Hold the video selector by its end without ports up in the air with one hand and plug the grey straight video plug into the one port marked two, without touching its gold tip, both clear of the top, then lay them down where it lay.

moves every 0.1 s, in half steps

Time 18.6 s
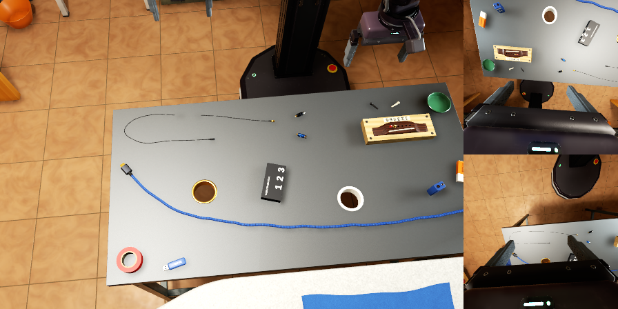C565 R470678419500600500600500509110e451594490 L577681388500600500400500492110e635604433

R502498504 L502498504
R502502504 L503504502
R502514504e500516493 L503514502e494518498
R500530503e502532494 L503530502e496534499
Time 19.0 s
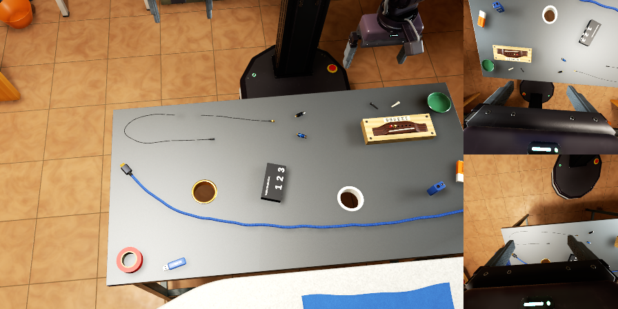C565 R470681419500600500600500509110e451596490 L577684388500600500400500492110e635606433

R502540501e502542494 L502542504e496544499
R502548501e499546492 L500550503e497548498
R502548504e497544493 L503548502e495546497
R502540504e499540494 L503540502e496542499
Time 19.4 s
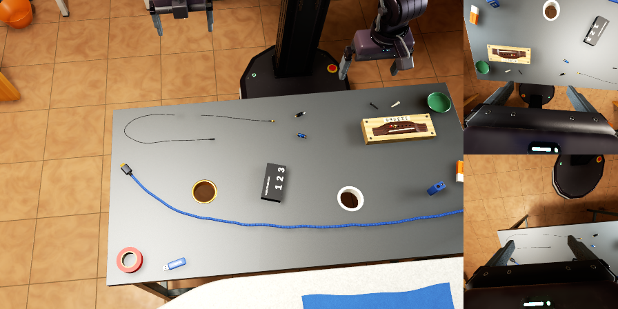C565 R470692419500600500600500509110e451606490 L577695388500600500400500491110e635616433

R502536504e501540496 L502536504e496542499
R502538504e501540496 L502538504e496544499
R502540504e502540494 L502540504e494544498
R502540501e500540493 L502540501e494542498
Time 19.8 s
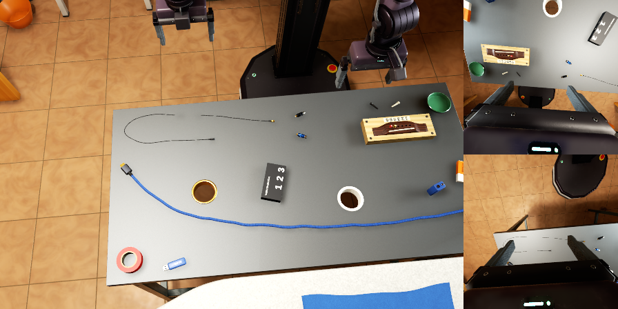C565 R470701419500600500600500509110e451615490 L577704388500600500400500492110e635625433

R502536501e501538496 L502536501e494540498
R502524504e504534498 L502526504e494534501
R502510504e504520498 L502512504e494520501
hold
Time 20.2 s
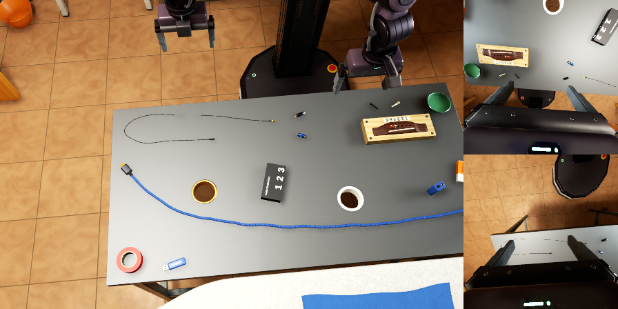C565 R470706419500600500600500509110e451622490 L577709388500600500400500491110e635632433

hold
hold
hold
R501506498496500499500
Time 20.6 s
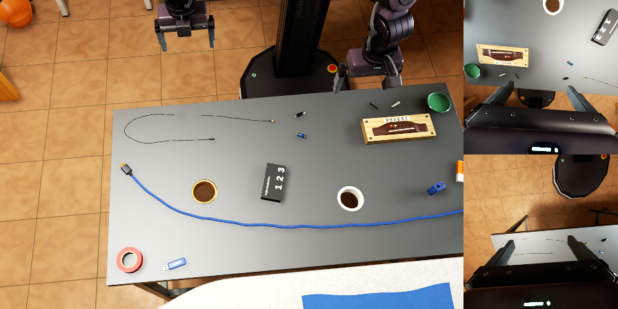C565 R470706419500600500600500509110e451622490 L577709388500600500400500492110e635632433

R501516496490502500500e496506509
R501532488481502499500e490518517
R500544480474504499500
R501552474468504499500
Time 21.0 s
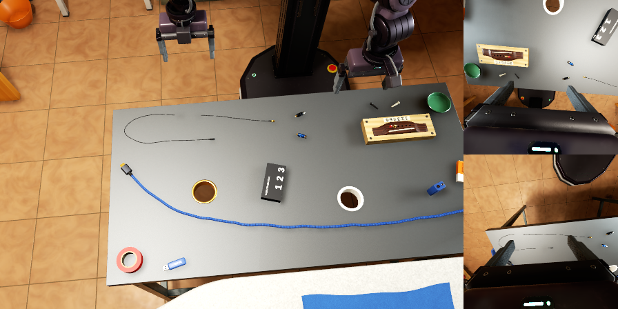C565 R470714415501599484600500506110e449626495 L577709388500600500400500492110e635632433

R504556471466504500500
R512558459464506499500
R521556446468508499497
R537544435480508500500
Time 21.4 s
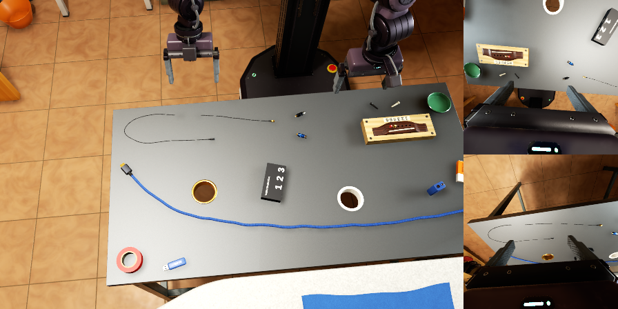C565 R473727404500592461600500501110e445634496 L577708388500600500400500491110e635632433

R547532428490508500496
R544518443497506500500
R529506467503504500500
R520498480504504501500
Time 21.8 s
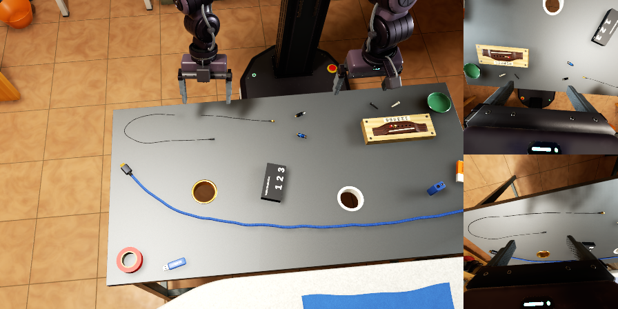C565 R481731392499592461600500497106e441658482 L577709388500600500400500492110e634632433

R520498482504504501500
R524498480504502501500e518570447
R526500477504502501500e516522447
R526498474506502499500e516500447
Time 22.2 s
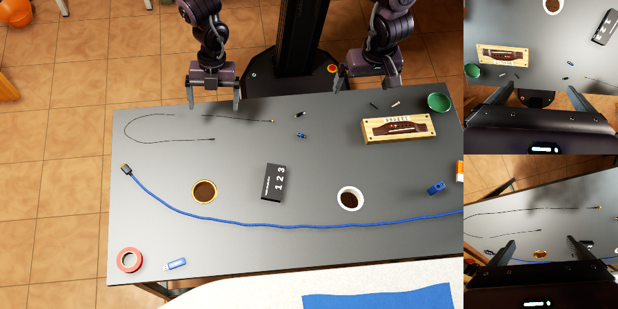C565 R486731387498593464600500495106e444672472 L577709388500600500400500491110e635632433

R525496476506502499500e513486451
R524496477506502499500e515476452
R522494476507504500500e519482450
R525494476e521480451
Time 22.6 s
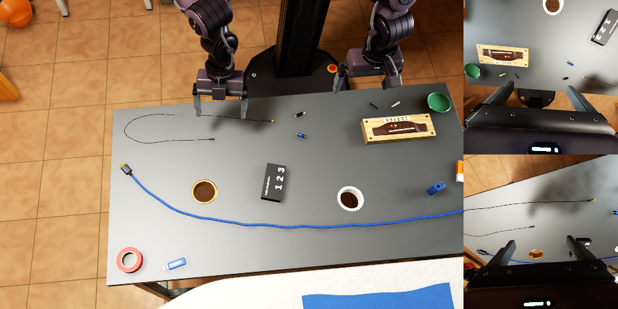C565 R491730381498595469600500493106e447669461 L577708388500600500400500492110e635631433

R529498474507502500497e527480445
R544496455513506499500e546472419
R563498437516508499500e569458397 Le493500500
R568494426516508499500e586456397 Le494504501
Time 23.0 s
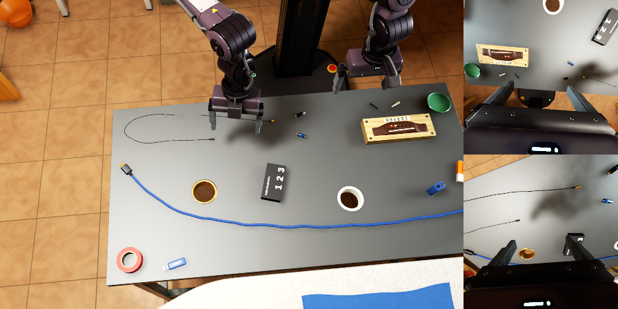C565 R502730369498598479599500489103e457662445 L577709388500600500400500491110e634631433

R568492426518506498500e602460403
R566494429518506498500e615466412
R563494432517508497497e629468423
R556494442514506498500e628474442
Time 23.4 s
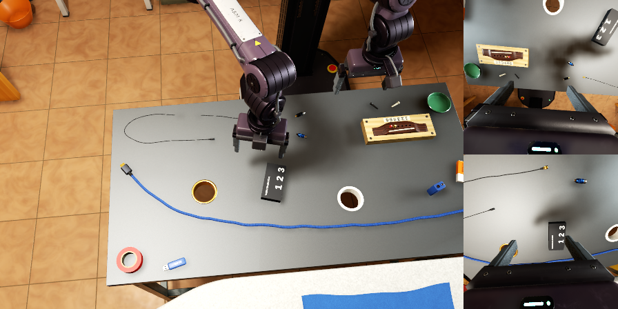C565 R516730353499600494599500483100e482653425 L577709388500600500400500492110e634631434

R547494452510506500500e628486456
R538496461508506499500e632496467
R530496472507504497500e630512477
R521492481e609524489
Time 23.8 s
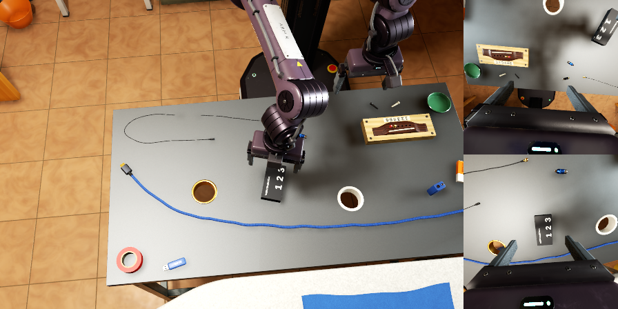C565 R524729345500600500598500480100e509651418 L577709388500600500400500491110e634631434

R512494494e564520497
hold
hold
hold
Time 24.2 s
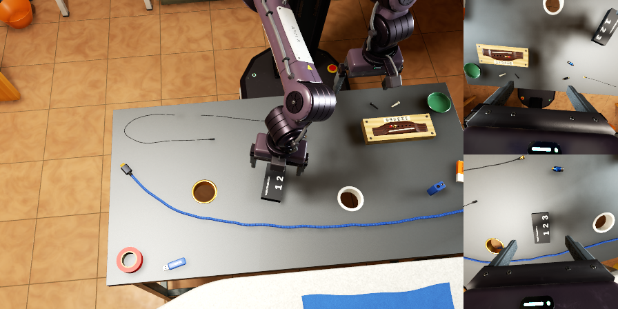C565 R525728343500600500598500480100e516653418 L577709388500600500400500492110e634631434

hold
hold
hold
R501510508500500500497
R501526508500500500488e504514498
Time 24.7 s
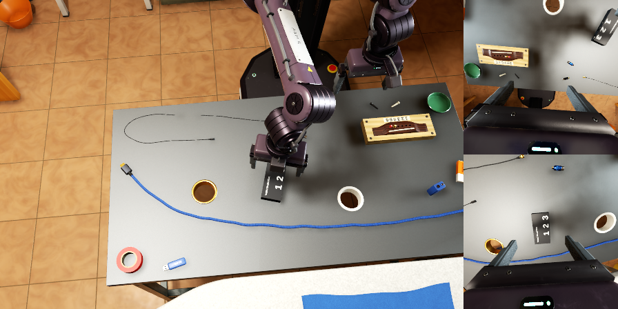C565 R525730343500600500598500480100e517654418 L577709388500600500400500492110e634631434

R501546508e496518499
R500562507500500500482e502530497
R503568507e514542498
R503564507499500502497e520546500
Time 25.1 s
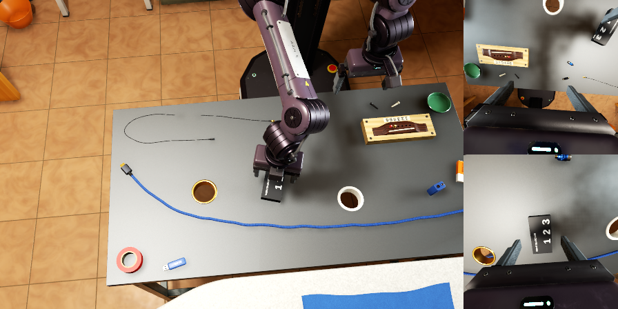C565 R525744343500600501598500480079e516659417 L577709388500600500400500492110e634631434

R503554507e522542501
R500544507e520538500
R500530507e517530500
R501516508e513520502
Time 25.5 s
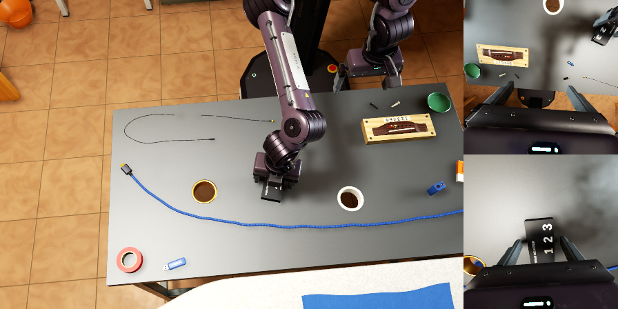C565 R525753343499600500598501480079e519666417 L577709388500600500400500492110e634631434

R501506508498500499500e507514500
Re504510501
R499498509
R500496507500500500460
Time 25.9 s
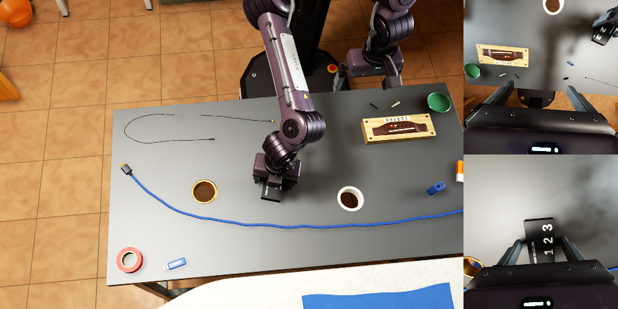C565 R525754343500600500598500480079e519667418 L577709388500600500400500492110e634631434

R501496508500500500460
R500496510500500500460
hold
R500498510500500500460
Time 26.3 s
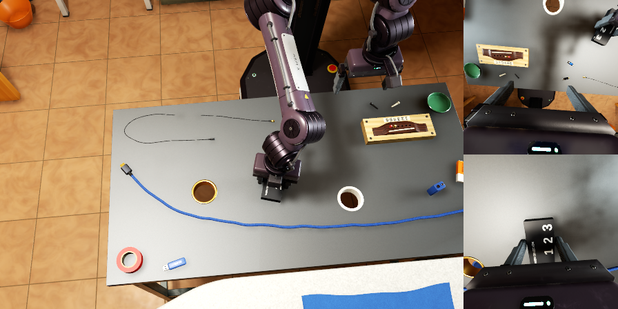C565 R525754343500600501598500480053e520667418 L577709388500600500400500491110e634631434

R501498508499500502460
R501498508499500502490
R501498508498500499490
R500498507498500499490
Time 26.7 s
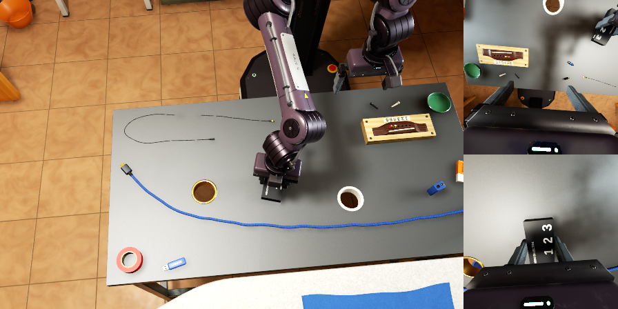C565 R526754343500600500598500480051e519667418 L577709388500600500400500492110e634631434

R499498509
hold
hold
hold
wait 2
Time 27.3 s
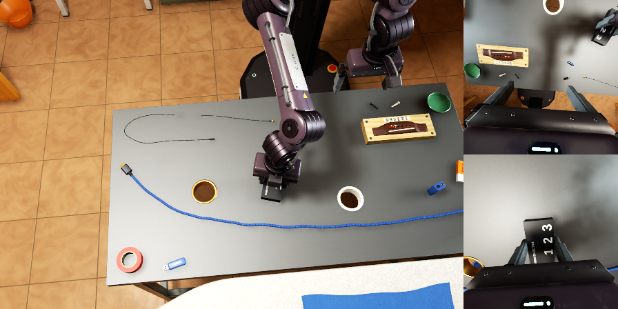C565 R525754343500600500598500480051e519667418 L577709388500600500400500491110e634631434

R500494507500496500500
R500492507500490500500
R501488508500478500500
R500488510500464500500
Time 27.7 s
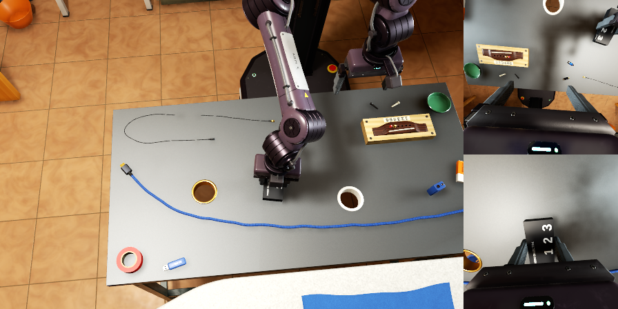C565 R525753343500600501600500494051e519666417 L577709388500600500400500492110e634631434

R500490510500452500500
R500492507499446502500
R500494507499440502500
R500494507498434499500
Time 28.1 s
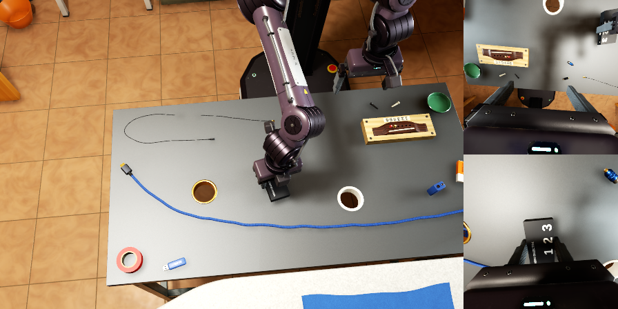C565 R525752343499600500593501537051e516661417 L577709388500600500400500492110e634631434

R500496507500430500500e504500501
R500496507500426500500e513514499
R501498508500424500500
R500498507500422500500e510510500
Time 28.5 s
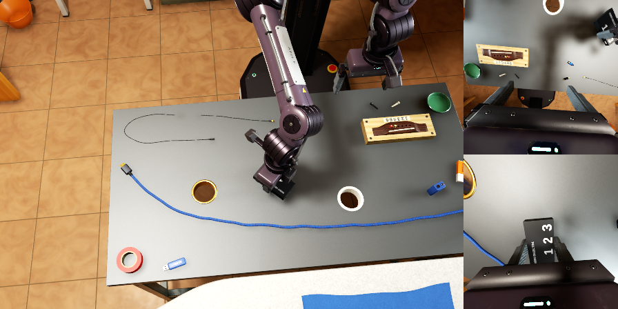C565 R525752343500600500557500582051e514660417 L577709388500600500400500491110e634631434

R501498506500420500500e516514499
R501498508500420500500e511512498
R500496507500422500500
R500498507500424500500e510506500
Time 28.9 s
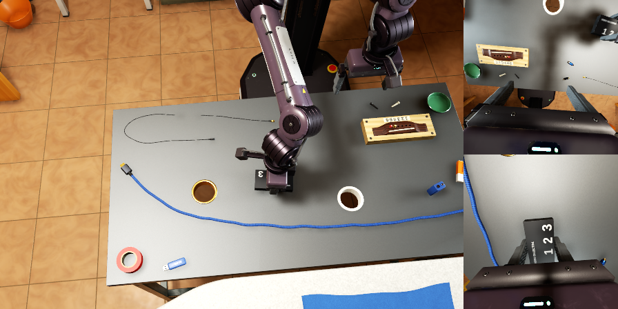C565 R525752343500600500499500600051e514660417 L577709388500600500400500492110e634631434

R503498507500428500500e513508502
R501498506499432502500e513512502
R501498506499438502500
R500500507500444500500e512514501
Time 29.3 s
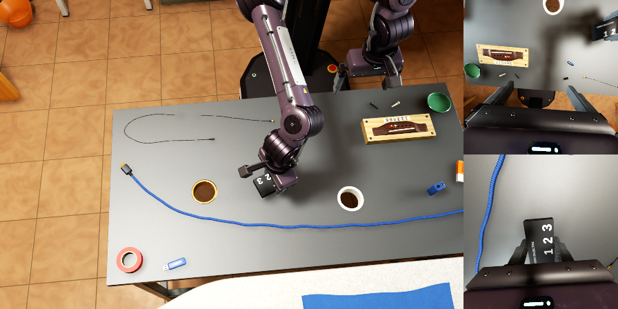C565 R525752343500600500450500587051e515660417 L577709388500600500400500492110e634631434

R500502507500448500500
R500506507500456500500
R501504506498472499500e510518500
R501504506498486499525
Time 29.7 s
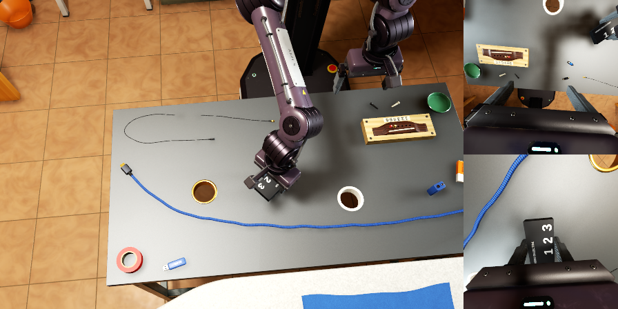C565 R526753343501600500428501569051e515661417 L577709388500600500400500492110e634631434

hold
hold
R500498507500500500500
hold
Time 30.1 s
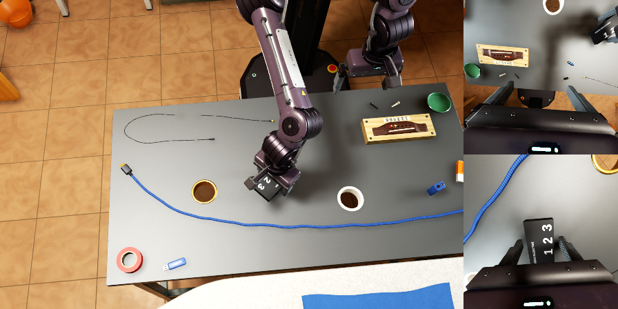C565 R525754343500600500427500568076e515662417 L577709388500600500400500492110e634631434

hold
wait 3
R501498508
R502498511
R501496513
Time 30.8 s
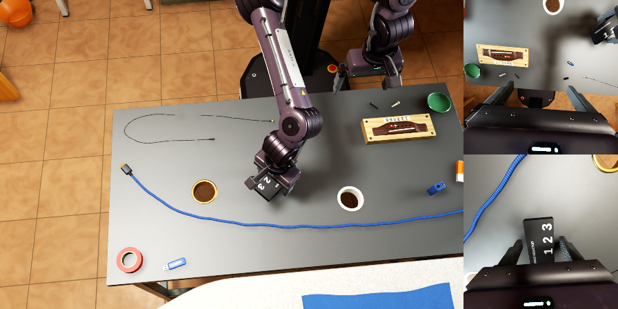C565 R526754344500600500427500568076e514662417 L577709388500600500400500491110e634631434

hold
hold
hold
R501486506
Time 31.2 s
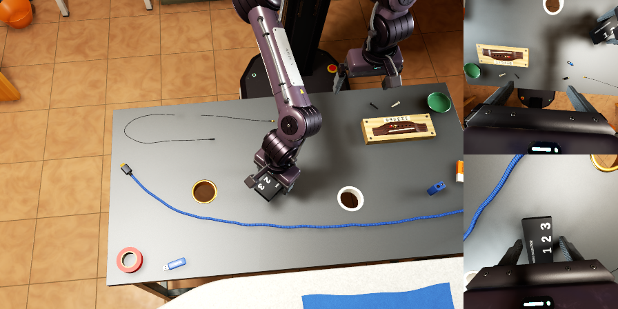C565 R525754344500600500427500568076e513661417 L577709388500600500400500492110e634631434

R500474507
R493454507
R480438508500498500500 L500498503
R453434508500494500500 L494500498496502499500
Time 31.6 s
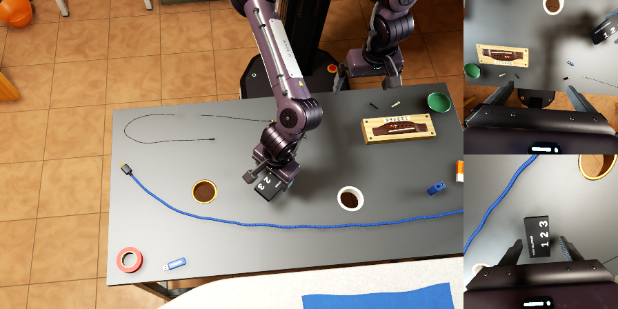C565 R523744344500600500427501568076e510655418 L577709388500600500400500491110e634631434

R429442510500488500500 L487506491490508500494e484496501
R411460515499478502500 L474512479484514501500e477486505
R402476520498470503500e440484516 L463514469478518499488e469490502
R396488524495464504500e429496520 L455518463474522501500e470502498
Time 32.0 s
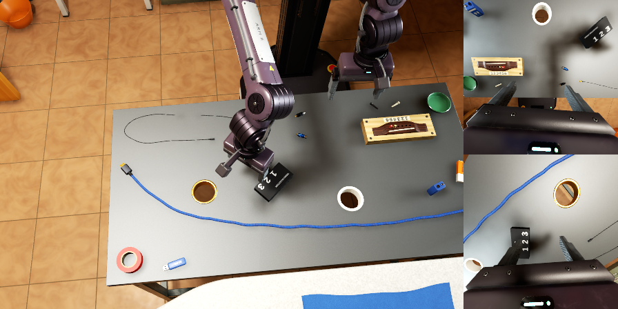C565 R505735346499600498417500555076e496647421 L571711383500599489400500501098e630629434

R396498524494462505500e427498526 L450522459472524502494
R400500527494460505500e433502528 L452520458470524503500
R401498525493458503500e431510534 L452518458471524506494
R400500527493460503500e436516535 L452520458470524508500
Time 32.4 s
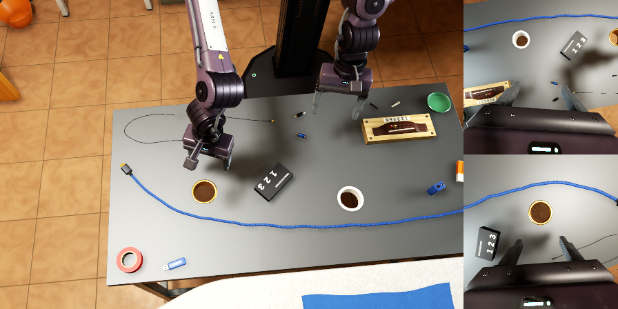C565 R481735351498600493404500527076e477646429 L560716373494595469402500520086e625631433

R398500525493460503500e446514535 L449520458471526509494
R399500524492458501500e452518532 L448520460473526510500
R399498524492458501500e458520531 L448520460472526512495
R401500525493460500500e467524526 L448524460473526513500
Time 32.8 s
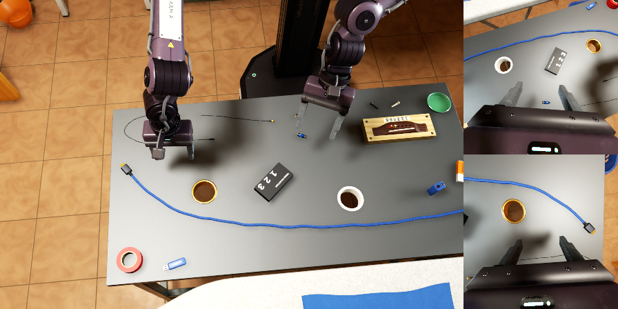C565 R458736355500599486400500495076e464649438 L547721363480585452408500539075e623636432

R404500524493460500500 L451532462476526513497
R409504521493458500500 L456542466479530512500
R419508513492458497500e513526482 L461550472485530511500
R437516506492460497500e530540465 L474554481493528507500
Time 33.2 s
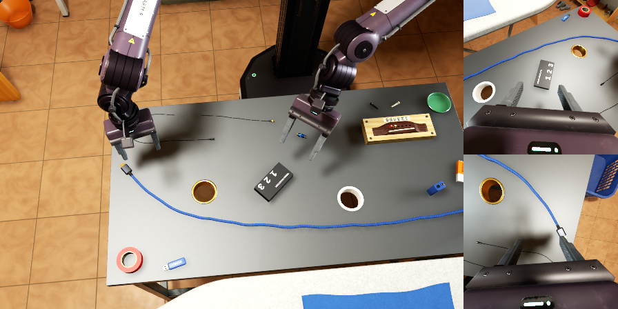C565 R437737359507598482407500464076e461653440 L537730355462575446418500558072e622645429

R453522501492462497500e541546456 L484554491498524503500e494560491
R471518496494472498500e540542462 L492540497499516502500e499550492
R487506498496482499500e529534474 L498524499499510502500
R498500503497492500500e519524487 L502508501
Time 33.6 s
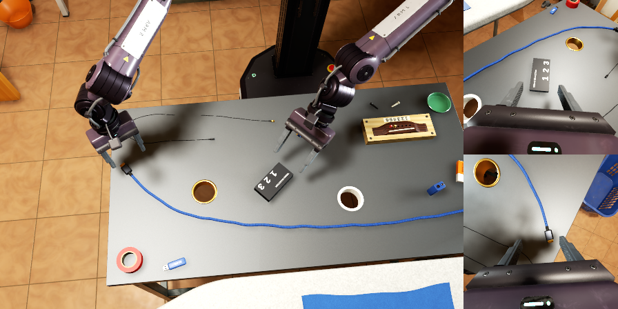C565 R428742357514597480417500444076e468661434 L534740353454574451427500568072e622654428

R503498507499498502500
hold
hold
hold
hold
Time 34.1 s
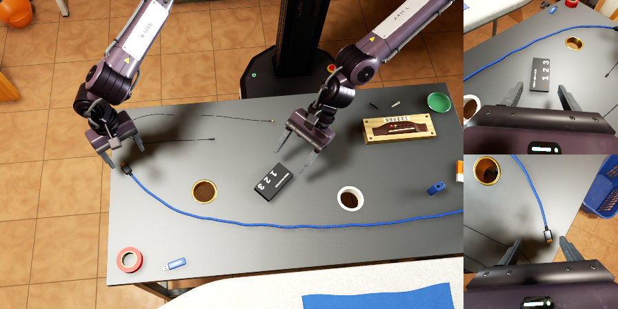C565 R428742357513597480418500443076e469662433 L534740353454574451427500569072e622654427

hold
R507496507 L504496505
hold
R507496507
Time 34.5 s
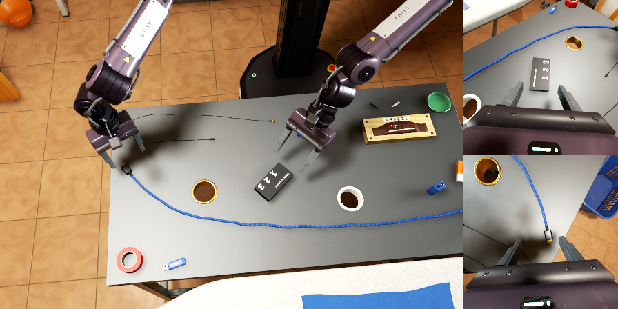C565 R428742357513597480418500443076e468661434 L534740353454574451427500569072e622654427

hold
hold
hold
R505506503500498500496 L500506500
R503518502500498500489 L498518496500500500496
